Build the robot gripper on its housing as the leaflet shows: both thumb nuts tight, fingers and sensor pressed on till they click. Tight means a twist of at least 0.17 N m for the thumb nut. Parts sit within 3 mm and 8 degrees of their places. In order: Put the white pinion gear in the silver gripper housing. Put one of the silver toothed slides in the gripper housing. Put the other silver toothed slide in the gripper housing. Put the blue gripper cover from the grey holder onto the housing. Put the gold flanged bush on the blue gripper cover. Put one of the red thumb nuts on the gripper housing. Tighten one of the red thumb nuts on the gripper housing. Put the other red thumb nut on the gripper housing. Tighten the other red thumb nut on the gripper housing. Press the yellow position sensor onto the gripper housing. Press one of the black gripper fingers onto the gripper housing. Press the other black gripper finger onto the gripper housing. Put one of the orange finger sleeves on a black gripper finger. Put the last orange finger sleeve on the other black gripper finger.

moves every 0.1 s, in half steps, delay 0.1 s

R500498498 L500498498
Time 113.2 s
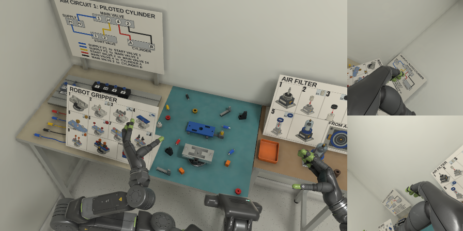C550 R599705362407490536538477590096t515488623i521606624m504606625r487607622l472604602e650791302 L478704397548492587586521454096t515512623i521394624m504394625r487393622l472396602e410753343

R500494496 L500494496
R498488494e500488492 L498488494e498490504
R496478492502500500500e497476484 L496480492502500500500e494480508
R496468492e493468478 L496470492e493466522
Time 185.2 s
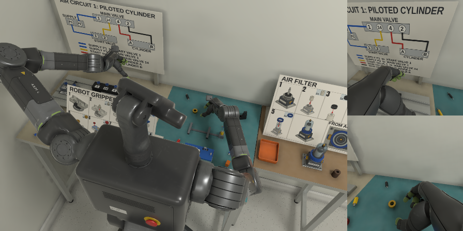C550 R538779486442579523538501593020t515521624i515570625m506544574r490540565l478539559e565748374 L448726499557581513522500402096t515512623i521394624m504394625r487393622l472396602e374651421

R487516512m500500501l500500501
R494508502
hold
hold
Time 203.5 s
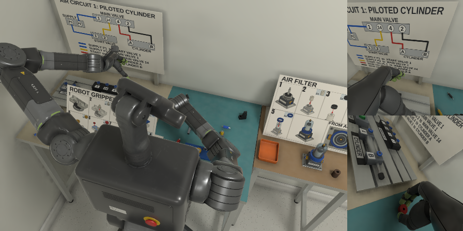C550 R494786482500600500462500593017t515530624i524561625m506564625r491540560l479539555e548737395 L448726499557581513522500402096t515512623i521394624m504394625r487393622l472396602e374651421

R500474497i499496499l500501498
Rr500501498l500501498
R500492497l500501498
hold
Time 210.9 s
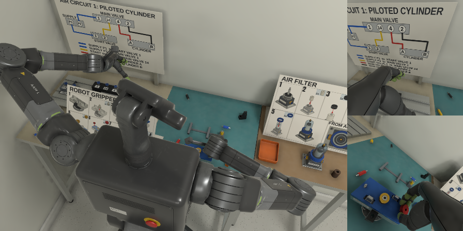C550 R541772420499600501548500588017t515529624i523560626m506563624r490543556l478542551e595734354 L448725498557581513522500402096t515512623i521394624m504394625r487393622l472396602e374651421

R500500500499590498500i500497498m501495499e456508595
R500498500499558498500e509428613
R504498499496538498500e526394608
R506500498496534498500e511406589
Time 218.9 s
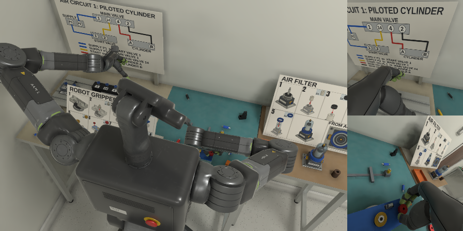C550 R541772420500600500589500545020t513528625i524562626m505563625r490543556l478542551e592717381 L448726499557581513522500402096t515512623i521394624m504394625r487393622l472396602e374651421

Rt501498500i500502500m500502500
Rt500497500i500504500m500504500
Rt500496499i500506500m500504500r500499504l500498504
Rt501498500m501503500r500499503l500499503
Rr500498507l501498505
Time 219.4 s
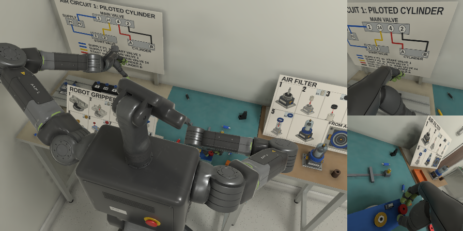C550 R542772420500600500589500545029t514524624i524568626m506568625r490542558l478540553e592717381 L448726499557581513522500402096t515512623i521394624m504394625r487393622l472396602e374651421

Rr500499504
R500498497l500500502
R500494497500498500500r500500502l500500502e502486506
R500490497500480500500r500500502l501499502e514472502
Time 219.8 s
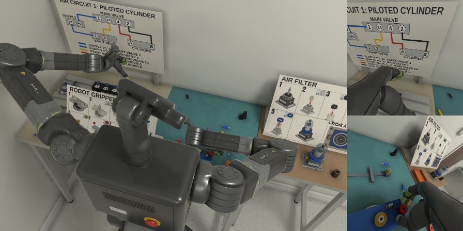C550 R541771420500600500589500547030t515524625i524569626m506569625r490541563l478539557e592716382 L448726499557581513522500402096t515512623i521394624m504394625r487393622l472396602e374651422

R502486499500452500500r500500502l501499503e530458487
R503488498500422500500r500500502e548448461
R502488496500398500500e563444430
R502492496500386500500e566444408
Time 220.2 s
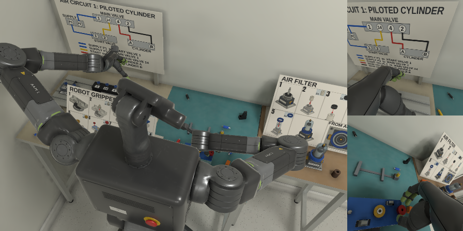C550 R541770420500600499557500582030t515524625i524569626m506569625r490541565l479539559e601706375 L448726499557581513522500402096t515512623i521394624m504394625r487393622l472396602e374651421

R502496496501382502500e561436402
R500496497501382502500
R500498497501384502500
R502498499501394502500
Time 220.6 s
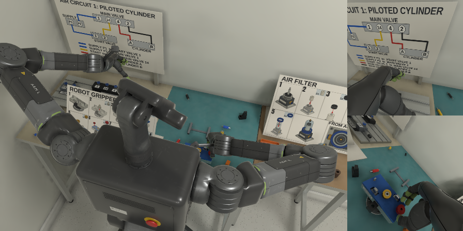C550 R541770419501600499478501598030t515524625i524569626m506569625r490541566l479539559e611694359 L448725498557581513522500402096t515512623i521394624m504394625r487393622l472396602e374651422

R500496500501412504500e508430497
R498496501500422503500
R498496501501434502500
R501496502501452502500
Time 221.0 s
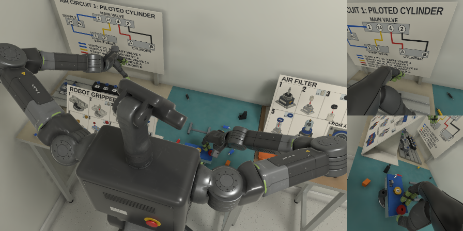C550 R541769419500600500429500570030t515524625i524569626m506569625r490541566l479539559e611679363 L448725498557581513522500402096t515512623i521394624m504394625r487393622l472396602e374651421

R503498500500464500500e472430553
R504498499500470500500e477454540
R503500500500472500500
R500498500500472500500
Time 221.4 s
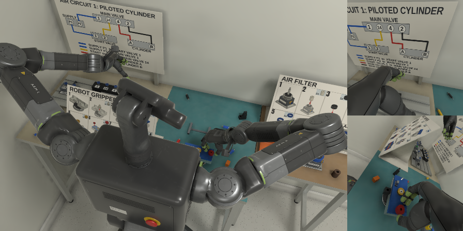C550 R541769420500600500414500550030t515524625i524569626m506569625r490541566l479539559e607670370 L448726499557581513522500402096t515512623i521394624m504394625r487393622l472396602e374651422

R499500496500470500500
R499498496500470500500
R500498497500460500500e508554487 Le500502500
R500498497500434500500
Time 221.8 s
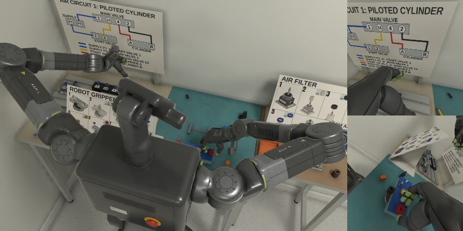C550 R541769420500600500405500531030t515524625i524569626m506569625r490541566l479539559e609680367 L448725498557581513522500402096t515512623i521394624m504394625r487393622l472396602e374651422

R500500497500410500500
R499500498501392502500
R499502498500386500500e459526578
R499510498500400500500
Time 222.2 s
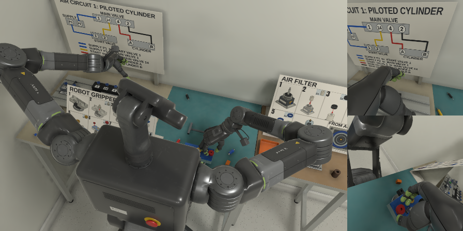C550 R542770419500600500407500463030t515524625i524569626m506569625r490541566l479539559e604689376 L448726499557581513522500402096t515512623i521394624m504394625r487393622l472396602e374651421

R499514498500422500500e456512568
R500514497500454500500e473504540
Rt500505500i500497500m500497500
Rt500507500i500494500m500495500
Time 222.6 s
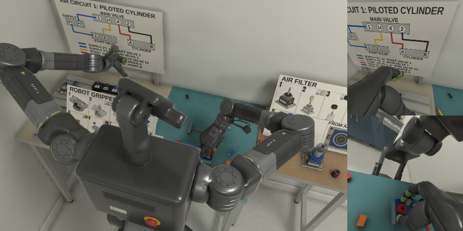C550 R541772420499600500427499432028t515525625i524569626m506568625r490541566l479539559e598690385 L447726499557581513522500402096t515512623i521394624m504394625r487393622l472396602e374651421

Rm500495500
Rt500501500i500494500m500495500
Rt500500499i500494500m500495500
Rt500504499i500498500m500499500
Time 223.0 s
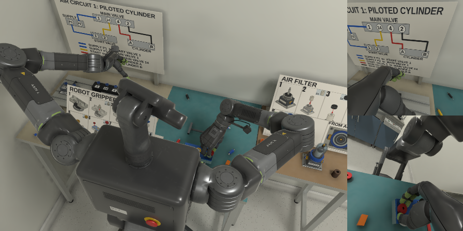C550 R541772420499600500427499432020t515528625i524563626m506562626r490541566l479539559e598690385 L448726499557581513522500402096t515512623i521394624m504394625r487393622l472396602e374651421

Rt501510498i499498499m500499499
R502500499500498500500t502515497i499496498m500497498r500500497l500500498
R502500499500504500500t502516495i499493497m499495497l501500497
R500498497500528500500t502515496r500500497
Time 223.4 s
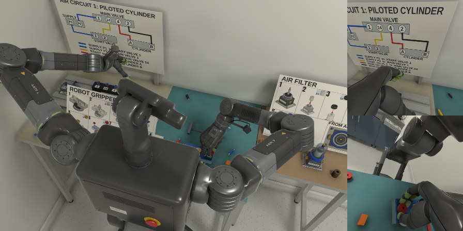C550 R541772420500600500427500432017t515530625i524563626m506563625r490541563l479539558e598690385 L448726499557581513522500402096t515512623i521394624m504394625r487393622l472396602e374651421

R500498497500556500500t502514496r500500497l501501497
R500498497500586500500e541492434
R500498497500604500500r500500497l500500498
R500498497500608500500i498493498r500500497l500500498e538480427
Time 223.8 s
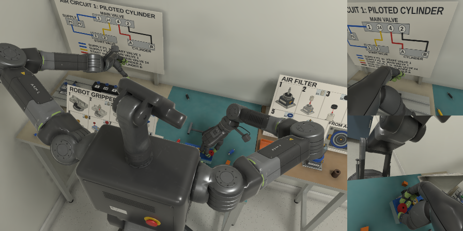C550 R542772420500600499402500480017t514530624i524563625m506562624r490541560l479539555e606689374 L448725499557581513522500402096t515512623i521394624m504394625r487393622l472396602e374651421

R500498497502600499500
R500498497503586500500e517462462
R499498498501566502500r500501498l500501498
R499498498501552502500e504472495
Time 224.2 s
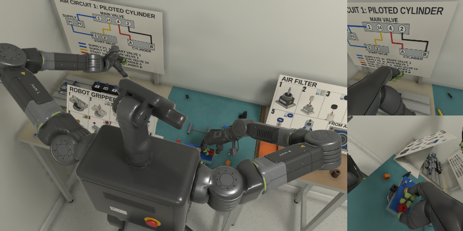C550 R542772420500600500410500543017t514530624i524563625m506562624r490541557l479540552e610682366 L448726498557581513522500402096t515512623i521394624m504394625r487393622l472396602e374651421

R499498498500546500500t503512497i499493498m501496499e505492486 Le500496500
R498498497500546500500t503513496r499501499l500501499e508524471
R496500498500550500500t504514496m500495499e514556455
R498500497500564500500r500501499e511580444
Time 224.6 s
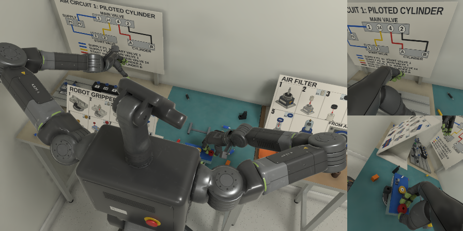C550 R541772420500600500426500567017t513529625i524562625m506562625r490542556l478541551e612686360 L448726499557581513522500402096t515512623i521394624m504394625r487393622l472396602e374651422

R500500497499574498500r500501499l500501500
R500500497499582498500
R499500498500594500500
R500498500502604499500
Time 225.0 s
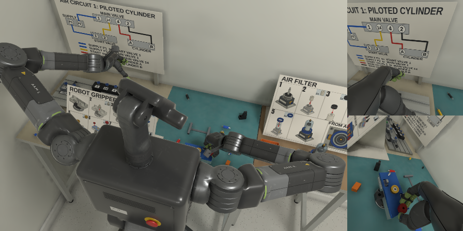C550 R542772419499600499483501599017t514530624i524562625m506562625r490543556l478542551e612700355 L448725498557581513522500402096t515512623i521394624m504394625r487393622l472396602e374651422

R500498500502614499500
R500498500500618497500e447580580
R498498501499620498500
R498498501499616498500e425576584
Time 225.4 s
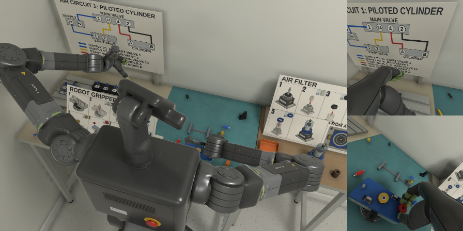C550 R542772419499600500551501586017t514530624i524562625m506562625r490543556l478542551e602716367 L448725498557581513522500402096t515512623i521394624m504394625r487393622l472396602e374651421

R500498500499600498500e432554569
R500498500498578497500e454500575
R500498500498544497500e478476557
hold
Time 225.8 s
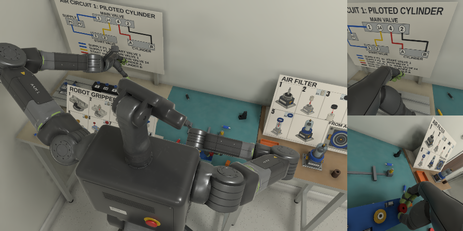C550 R541772419499600500589500547017t514530624i524562625m506562625r490543556l478542551e592719380 L448726498557581513522500402096t515512623i521394624m504394625r487393622l472396602e374651422

hold
Rm500495498
Rt502507499i499497499m500498499
Rt500499500i500501500m500501500e500490507
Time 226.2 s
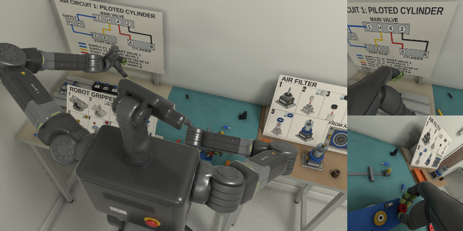C550 R542772419500600500589500546018t514530624i524563625m506562625r490543556l478542551e592719380 L448726498557581513522500402096t515512623i521394624m504394625r487393622l472396602e374651421

hold
Rt500499500i500502500m500502500
Rt501499500i500502500m500502500
Rt501497500i500504500m500503500
Rt501496500i500504500m500504500r500498503l500500502
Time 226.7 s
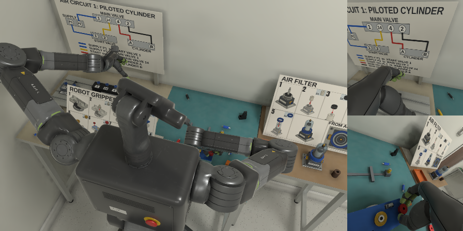C550 R541772420500600500589500546023t513527625i524565625m506565625r490543556l478542551e592717381 L448726499557581513522500402096t515512623i521394624m504394625r487393622l472396602e374651422

Rt501497500r500498506l501498505
Rt501499500r500499504l501497505
Rr500501505l501498505
R500496497r500500505l500500503e501494504
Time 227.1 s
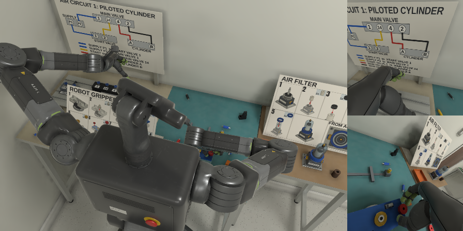C550 R541772420500600500589500546029t515524625i524569625m506569625r490541561l478539556e592717381 L448726499557581513522500402096t515512623i521394624m504394625r487393622l472396602e374651422

R502494499l500500502e502486509
R502490499501484502500l500500502e510474503
R502486499501456502500e529462486
R502486496500424500500e548448464
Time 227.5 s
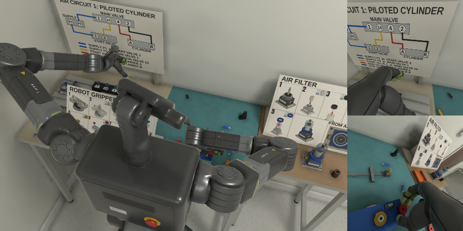C550 R541771420500600500585501552029t515524625i524569625m506569625r490541565l478539559e595713381 L448726499557581513522500402096t515512623i521394624m504394625r487393622l472396602e374651421

R502488496500400500500e561444434
R502492496501386502500
R502496496501382502500
R500498497501382502500
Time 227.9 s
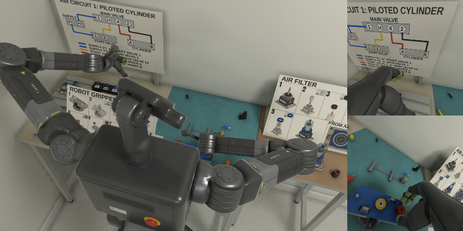C550 R541770420500600499521501598029t515524625i524569625m506569625r490541566l478539559e607701366 L448726498557581513522500402096t515512623i521394624m504394625r487393622l472396602e374651422

R500498497501384502500e536432431
R502498499501394502500
R501496502501412502500
R498496501501422504500e496426528
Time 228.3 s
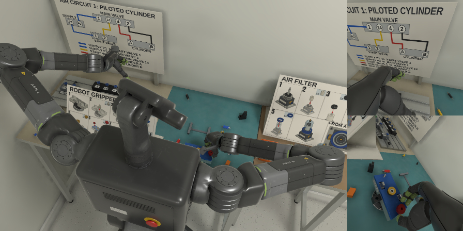C550 R541770419501600499455501589029t515524625i524569625m506569625r490541566l478539559e612688358 L448725498557581513522500402096t515512623i521394624m504394625r487393622l472396602e374651421

R498496501501432504500
R502496503501450502500
R503498500500464500500e474430552
R503498500500472497500
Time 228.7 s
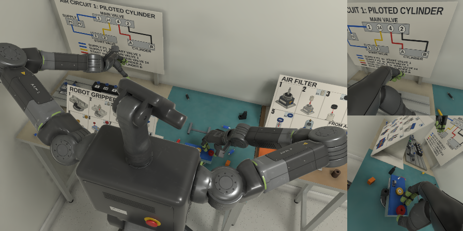C550 R541769420499600500422500563029t515524625i524569625m506569625r490541566l478539559e608672368 L448726499557581513522500402096t515512623i521394624m504394625r487393622l472396602e374651421

R502498499502472499500
R500498497500472500500
R499500496498470501500
R500498497500470500500e514548479
